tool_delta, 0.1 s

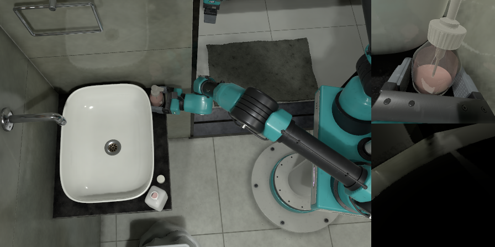R 82 981 755, 0 100 0, 15 0 99, 94. L -128 1303 558, -98 13 17, 17 0 99, 75. Camera 2077, -1 94 33, 100 1 0

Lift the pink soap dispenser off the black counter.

R500500500 L501500503
